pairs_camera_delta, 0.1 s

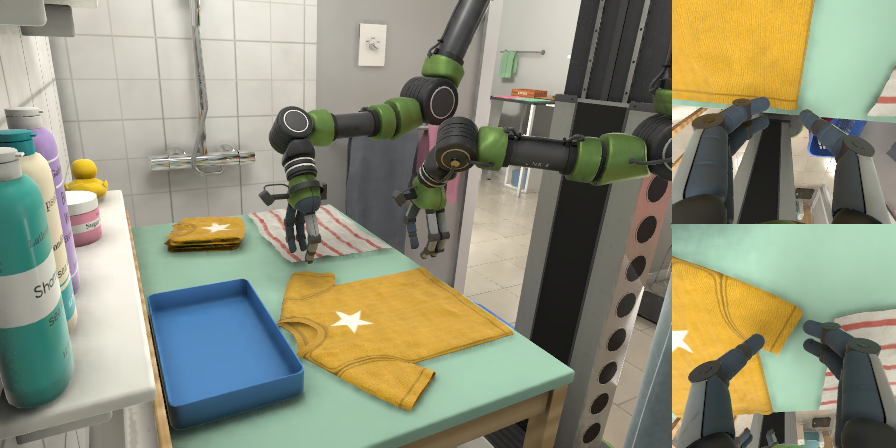R -65 51 939, -3 94 34, -43 -32 84, 43, tips 0 -31 145, 12 29 147, -12 29 147. L 177 46 971, -3 94 34, -43 -32 84, 32, tips 0 26 145, 12 -24 146, -12 -24 146. Base. Camera 1238, 3 -94 -34

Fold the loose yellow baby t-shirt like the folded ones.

R: position x=-1 y=+18 z=+1 grip=+1 thumb thumb_x=+0 thumb_y=+0 thumb_z=+0 index index_x=+0 index_y=+0 index_z=+0 middle middle_x=+0 middle_y=+0 middle_z=+0 | L: position x=-1 y=+17 z=+4 grip=+1 thumb thumb_x=+0 thumb_y=+0 thumb_z=+0 index index_x=+0 index_y=+0 index_z=+0 middle middle_x=+0 middle_y=+0 middle_z=+0 | base forward=+0 left=+0 turn_left=+0.0
